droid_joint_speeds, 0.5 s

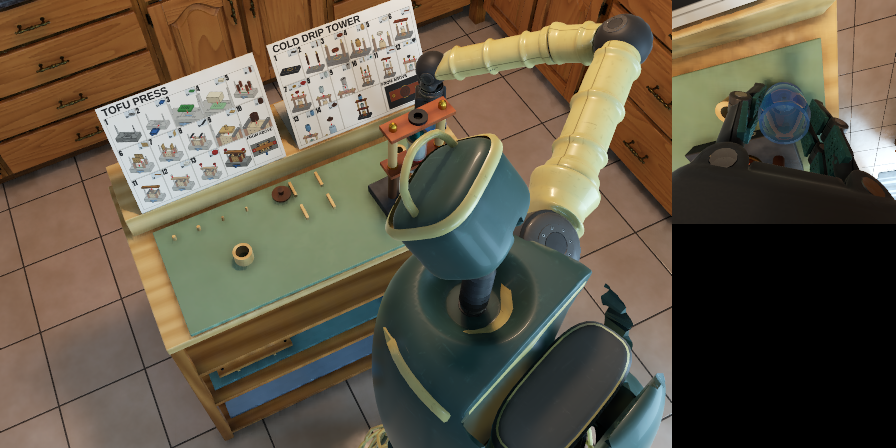R joints 124 74 28 101 94 60 -108, 617 -599 86, -1 1 -100, -77 -63 0, 56. Torso joints 732. Base. Camera -193 465 1627, 42 -36 -83, -71 -70 -6

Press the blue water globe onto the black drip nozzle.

[0.33, 0.14, 0.07, 0.09, 0.01, 0.40, -0.02, 0.60, -0.004, 0.000, 0.000, 0.000]
